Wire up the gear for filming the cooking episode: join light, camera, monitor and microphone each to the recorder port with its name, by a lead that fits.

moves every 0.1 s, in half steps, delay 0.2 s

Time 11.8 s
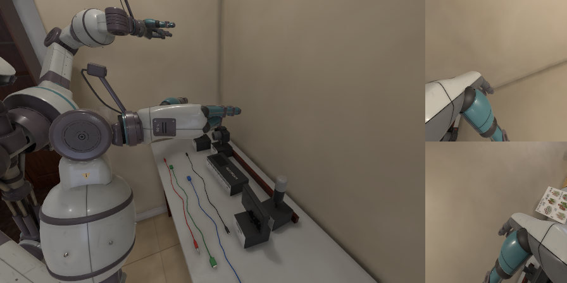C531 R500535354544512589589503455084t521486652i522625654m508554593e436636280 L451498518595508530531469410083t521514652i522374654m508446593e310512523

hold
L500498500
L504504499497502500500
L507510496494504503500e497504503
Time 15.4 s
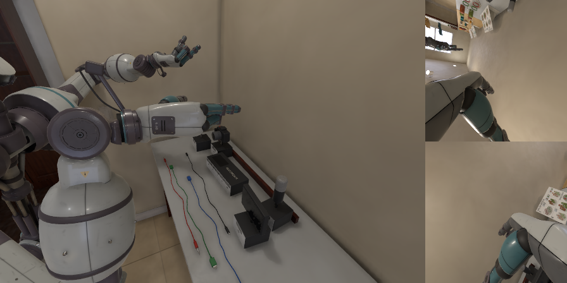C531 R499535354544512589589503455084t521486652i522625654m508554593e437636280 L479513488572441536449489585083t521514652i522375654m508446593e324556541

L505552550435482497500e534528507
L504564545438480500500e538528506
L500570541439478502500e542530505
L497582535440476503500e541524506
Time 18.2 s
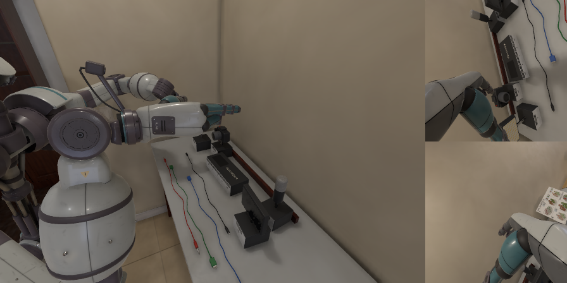C531 R499534354544512589589503455084t521486652i522625654m508554593e436636280 L468609502501566575413464532083t521514652i522375654m508446593e359569542

L502506493494508505500
L502504496496506504500
L500502497
hold
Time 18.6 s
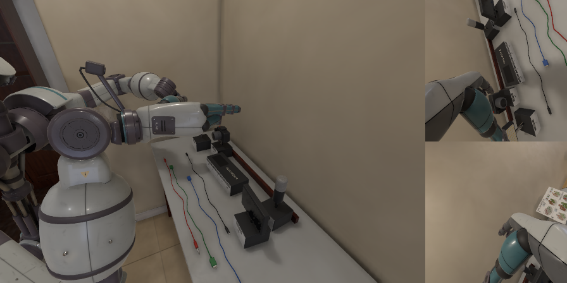C531 R499534354544512589589503455084t521486652i522625654m508554593e436636280 L469610501502568573416461539083t521514652i522375654m508446593e359569542

hold
R500502500499498501500i499499500 Li500501500
R501506504493496498500t500503501i499496500 Lt500497501i500504500
R504510507485492495500t500507501i500493500 Lt500493501i500506500
R508520512473484492500t500510501i500493499 Lt500490501i499506499
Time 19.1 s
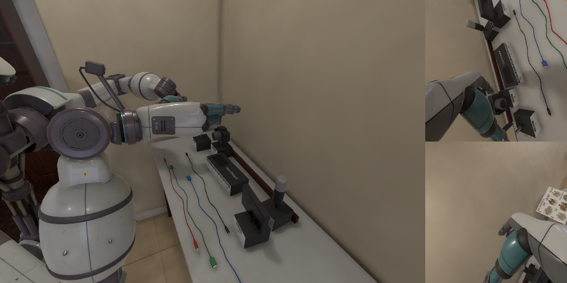C531 R499535354544513589590503456082t521486652i521623655m508554593e436635279 L469611500502569573417461539082t521514652i522378655m508446593e359569542

R512526516464478487500t500511501i500493499 Lt500489501i500506499
R515532519457474486500t500510500i500493499 L501500499t500490500i500507499
R515536522454474485500t500510500i500492500 Lt500490500i500509500
R515538525451472485500t500511500i500490496 Lt500489500i500510496
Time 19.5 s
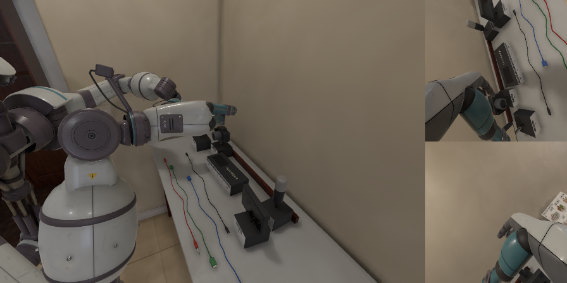C531 R501540358534530589594488468065t522498653i521613655m508554593e436631271 L469611500502569573417461539065t522502653i522387655m508446593e359569542

R513538526451472485500t500509498i501490490 Lt500491498i501510490
R513538526451472485500t500510492i502490485 Lt500490492i502510485
R513540526454472485500t502510486i503491485 Lt501490486i502509485
R513542526454472485500t502510482i502491491 Lt502490482i502509490
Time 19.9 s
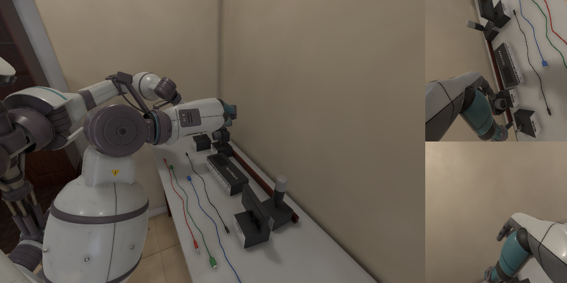C531 R503549362522557579596472494045t522512652i522598647m508554593e437622264 L469611500502569573417461539045t522488652i522401647m508446593e359569542

R513544529451472485500t502507487i501497496 Lt502493487i501503496
R512544530451472485500t500506494i500497499 Lt501494493i501503499
R510546532451472485500i500498500 Lt500496498i500502500
R510548532451472485500
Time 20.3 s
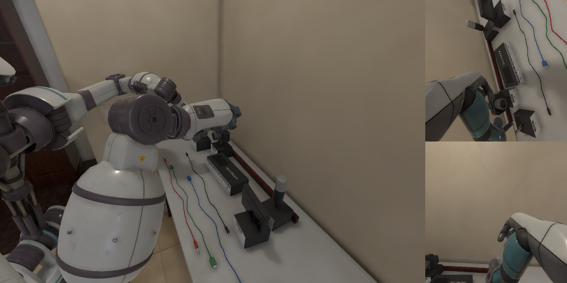C531 R506559367515580558591465524028t524524634i525589635m508554593e441612262 L469610500502569573417461539028t524476634i525410635m508446593e359569542

R510548532453472484500t500502500
R509550530454474485500t500503500 L500500500497500500500
R509554530454474485500t501502499i501497499 Lt500497500i500503499m500500499
R509554533453472484500i500499500 L500500500500500500500t500499500i500501500m500500501
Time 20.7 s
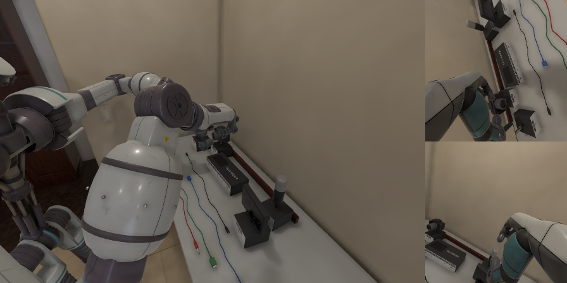C531 R508571372515594530579470553024t524527634i525587635m508554593e446604266 L469611500502569573417461539024t524473633i525413635m508446593e359569542

R509556533451472485500t500501500 Lt500499500i500501500m501500500
R509556530451474485500 Lt500499500i500499500m500500501
R507558531454474485500i500501500 Li500499500
R507560531454472485500
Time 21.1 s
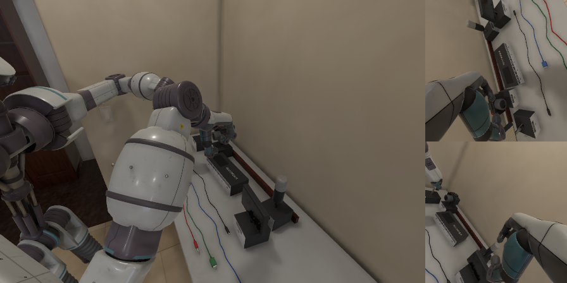C531 R510583377522598499564486576021t524529633i525586635m508554593e451597272 L469611500502569572417461539021t524472633i525414635m509446593e359569542

R507562531453472484500
R506564530453472484500
R506566530454474485500
R505564528454474485500
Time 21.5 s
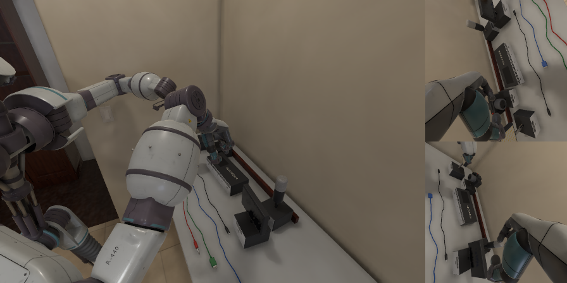C531 R513595383535589472547509588021t524530633i525587635m508554593e455592280 L469611500502569572417461539021t524470633i525413635m508446593e359569542

R503560527458476487500 L501500501
R503548519469482490500
R504530513480488494500
R500514506490494495500
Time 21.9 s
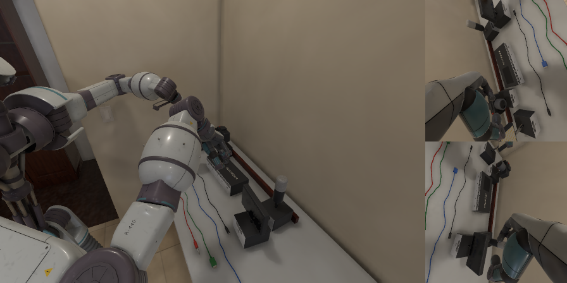C531 R515608387549573453533534588021t524530633i525587635m508554593e458590287 L469611500502569572417461539021t524470633i525413635m508446593e359569542

hold
hold
hold
hold
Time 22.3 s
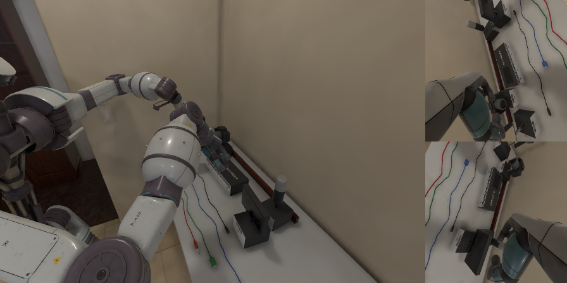C531 R515611388553569450531539587021t524530633i525587635m508554593e458589288 L469611500502569572417461539021t524470633i525413635m508446593e359569542

B501500501
B504497509
B511492525
B520487543
B527484557
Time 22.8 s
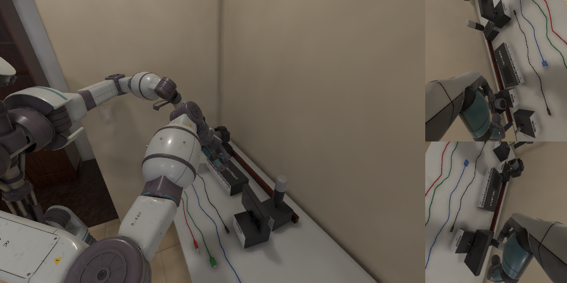C531 R515610391554569451529539587021t524530633i525587635m508554593e462590290 L467611502501569572416461538021t524470633i525413635m508446593e356569541

B531482565
B533481568
B531481565
R499498501 B527484556
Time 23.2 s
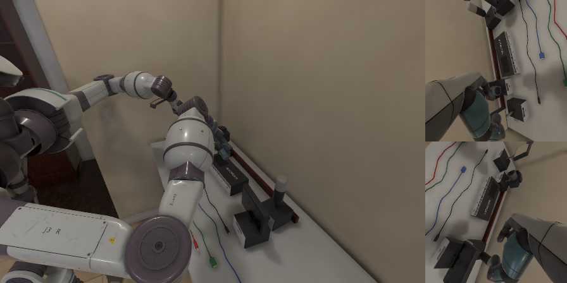C531 R522611413561569461514539591021t524530633i525587635m508554593e487590307 L456611515489569572411461523021t524470633i525413635m508446593e337569534

B520488542
B512493526
hold
hold
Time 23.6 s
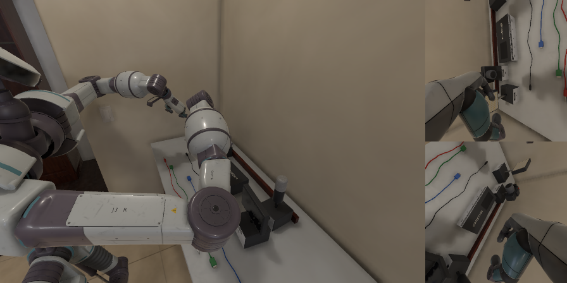C531 R524611435566569470500539592021t524530633i525587635m508554593e503589322 L444611525478569569408461510021t524470633i525413635m508446593e325569527

hold
hold
hold
hold
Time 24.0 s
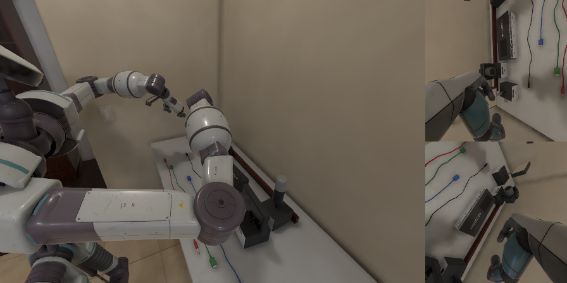C531 R523610436567569471500539592021t524530633i525587635m508554593e503589322 L442611526478569569408461509021t524470633i525413635m508446593e325569528

hold
hold
hold
hold
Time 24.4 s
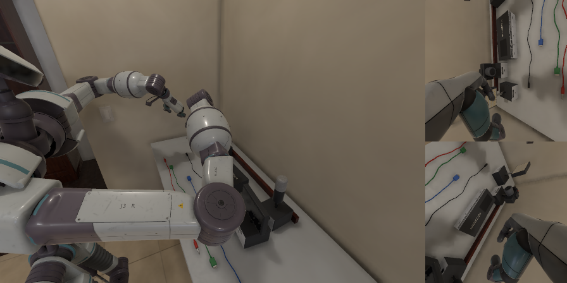C531 R524611436566569471500539592021t524530633i525587635m508554593e503590322 L443611526477569569408461509021t524470633i525413635m508446593e325569528

R506498492501506504500t500501500i500499500 L512508489497498503500t500499500i500501500
R518496481501512510500t500505500i500495500 L526516476493496504500t500496500i500504500
R533492465502522520500 L546530455487494507500t500495500
R544490451502530528500i500496500 L562540440481492509500i500504500
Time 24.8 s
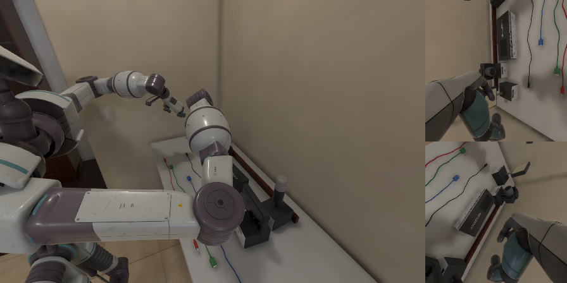C531 R524610435564570470501538592020t524530633i525586635m508554593e503590321 L443612524476570568409460509020t524470633i525414635m508446593e329569528

R550488443504538531500i500498500 L572548428478488512500
R553492437504542531500t500497500 L577548421477486510500t500500501i500500501
R555496436504542531500t501501498i501495498m500500499 L574548418476486509500t501499499i501504499m500500498e615510498
R556500434504544531500t500499500i500499500m500500501 L573550419474486507500t500502500i500501500m500500499e608510493
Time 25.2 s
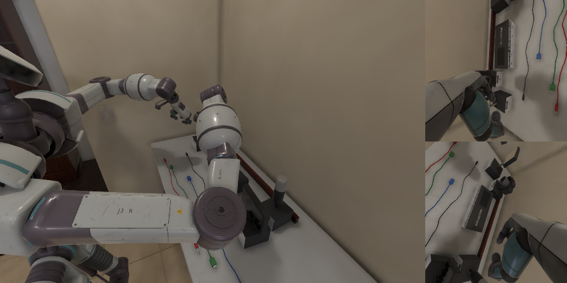C531 R531609424541582460515538591013t524535633i526582635m508554593e504590317 L456621511467576556411455508013t524465633i526418635m508446593e352572530

R555506436506544530500t500501500i500499500m500500501 L570548419476484506500t500501500e601516489
R556514434506544527500t500501501i500502501 L570550419474482505500t500499501m500500501e594524484
R559516434506546524500 L570546419474482502500e586526481
R559522434506546524500 L568548418476482500500e580528478
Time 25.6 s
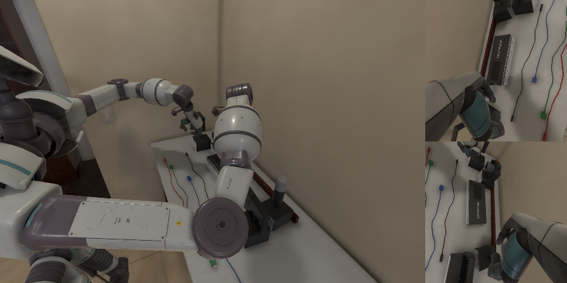C531 R541610410507589456535539585013t524534633i526580635m508554593e503592311 L470632492456582537413451506014t524466633i526419635m508446592e374575527

R556534434507546526500 L564552416476480500500e575532478
R556534437510548523500 L566548418476480498500e567534476
R556540440512548522500 L566550418475478496500e559538475
R555546441511548520500 L564550416473478495500e552540474
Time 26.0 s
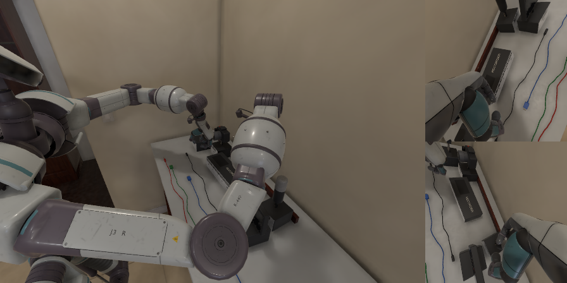C531 R552615396476590464554543572012t524535634i526581635m508554593e503596304 L484642474451586516413450502012t524465634i526419635m508446593e390581522

R553552446512546519500 L563550418473476492500e544542473
R550560448513546518500 L560550418474476489500e536546475
R546568452515548519500 L560552418472476488500e531550477
R543574458516548518500 L559554416474476486500e525554477
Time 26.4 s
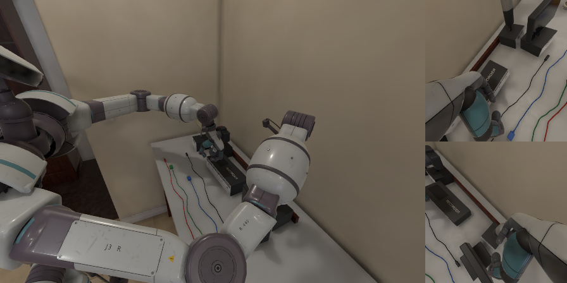C531 R563625385453587484569547555012t525535634i526581635m508554593e500602297 L498652455453588491412452497012t524465634i526419635m508446593e401590516

R543578464519546518500 L558554419472474485500e519556477
R538582468521546516500 L558554419471474480500e512558475
R534592474522546515500 L557556420471476480500
R529596481524546514500 L556558422470476479500
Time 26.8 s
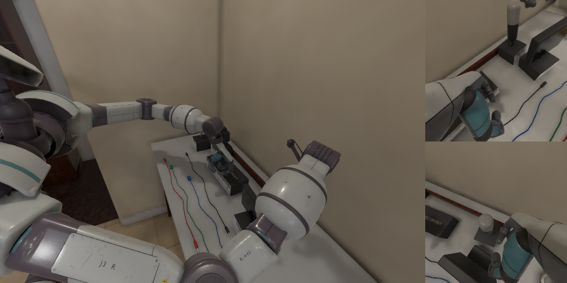C531 R571640377441580514578552535012t525535633i526581635m508554593e496612291 L511663436464587467410458490012t524465634i526419635m508446593e407601510

R525602488525544515500e467564476 L556560422470476476500
R521606497525542515500e465564480 L554562423470476476500
R515602505526538514500 L552558427471478475500
R511600512525534512500 L549554433473478473500
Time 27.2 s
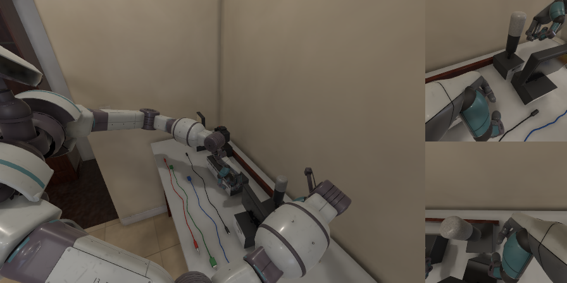C531 R578660375442567546580557519012t525535633i526581635m508554593e489625287 L523675418483581444407468482012t524465634i526419635m508446593e409616503

R506592516524530511500 L542550442475482476500e490572460
R502580517521526508500 L535544452478484479500e492562461
R499558514515520505500 L525532466484488482500
R500540511510514505500 L515524478489492488500
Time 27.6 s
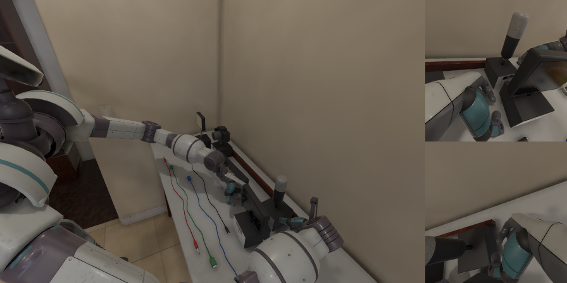C531 R581679378450552569578562510012t525535633i526581635m508554593e482637288 L534685403502570429406477475012t524465634i526419635m508446593e409631494

R500518506 L507510490
hold
R499502501
hold
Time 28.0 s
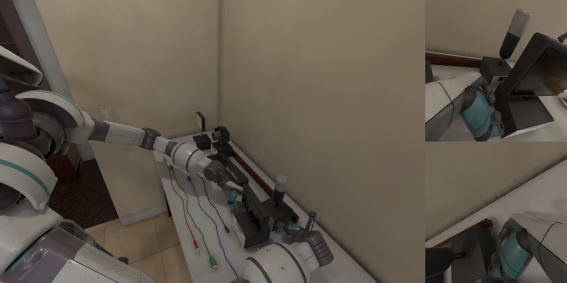C531 R581686379454546576577563508012t525535633i526581635m508554593e480640289 L537689398510565424406482472012t524465634i526419635m508446593e408635491

hold
hold
R497502506501500499500
R494504511 L500500500
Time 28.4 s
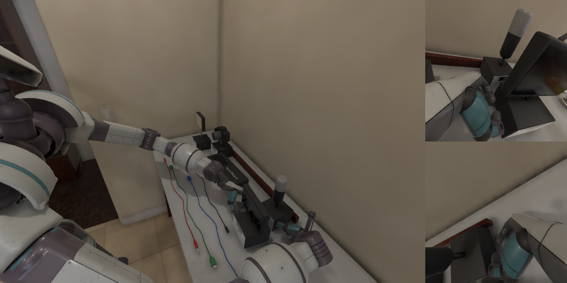C531 R581686380454547576577563508012t525535633i526581635m508554593e480640289 L537689399510565424406482472012t524465634i526419635m508446593e408636491

R491506514
R491502514
R488500514
R487500515
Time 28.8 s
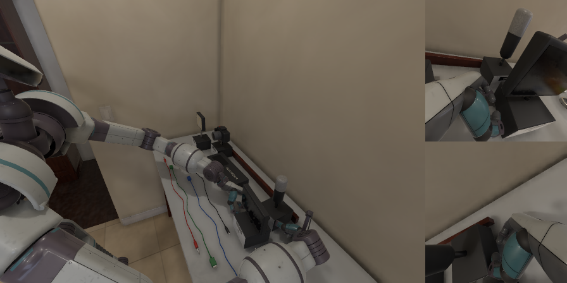C531 R579687382455546576578563508012t525535633i526581635m508554593e479642289 L537689399510565424406482472012t524465634i526419635m508446593e408636491

R484500521
R481502526 L500500500
R477502532t500497502 L502502496499500499500
R476504536t501496502 L505504493
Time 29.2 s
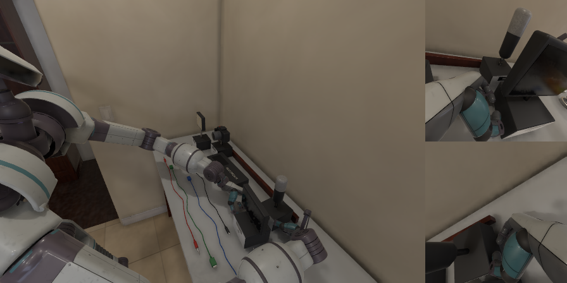C531 R578686383454546576577563509009t523538632i526581635m508554593e478643289 L537689398510565425406482472012t524465634i526419635m508446593e408636491

R474504537t502494503 L505506487
R476504539t503493505 L508502485
R474504540 L508500482
R474504543t504492507 L507500475
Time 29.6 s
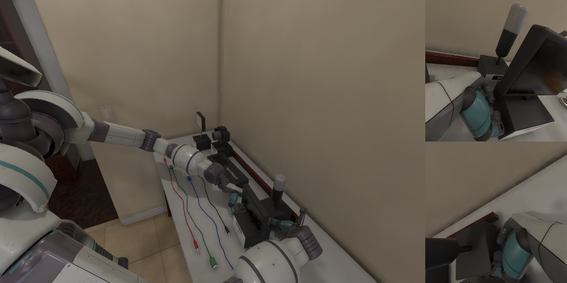C531 R575686386454545576577563509009t522538629i526581635m508554593e477644289 L538690396511565424406482471012t524465634i526420634m508446593e409637489

R476502541t505493506i499501501 L510498466
R479502542t506494505 L510498461t501500500i500498502
R483502535i499503502 L512498457
R488500525t506496504 L510500452t502498500i500501501m500500499
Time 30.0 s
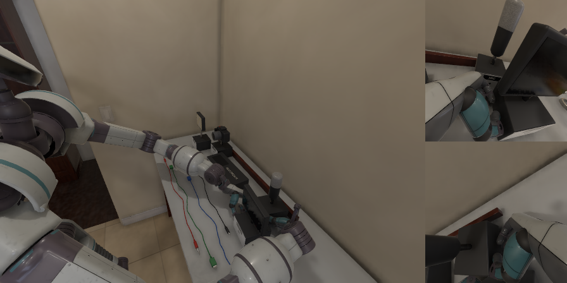C531 R572687391455546576577563508012t522534633i526579634m508554593e476646289 L539690394512564424406482471011t523464632i526420633m508446593e410638487

R498496510t507497504 L511500449t502496499i500503500m500501496
R507492493i499503502 L510502452t502494499i501505500
R513488485 L509500459m500500496
R513486482t505499501i500499500 L506498462501502499500m500500496e518502484
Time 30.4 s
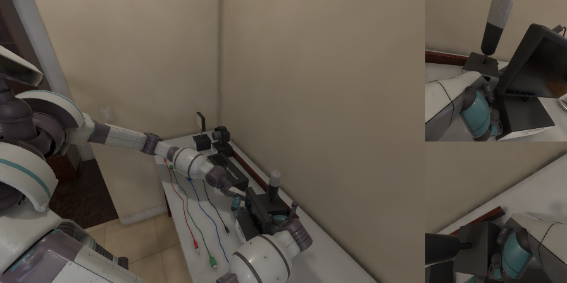C531 R571686391454546576577563508016t524533636i526582636m508554593e476646289 L541690390512564424406482471006t523460630i527422632m508446590e412640484

Rt502501500i500499499 L501492472t502500501i500501502m500500496
Rt497503497 L499484484t501503502i499499503m500500496
Rt495504497 L499480496t501504502m501500496
R500498497 L499478501t500504502i499498502m500499497
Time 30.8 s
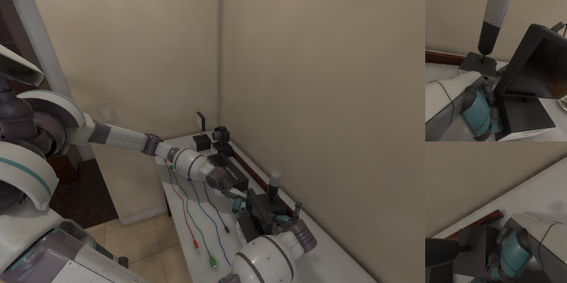C531 R573685389454546576577563508015t528532636i526582635m508554593e477645288 L541690388512564424406482470003t524458631i527423633m508446585e413640483

L499484501m500499500
L499494499t501502501m500499503
R500502500 Li500499500m500500504
Lt500502501m500500504
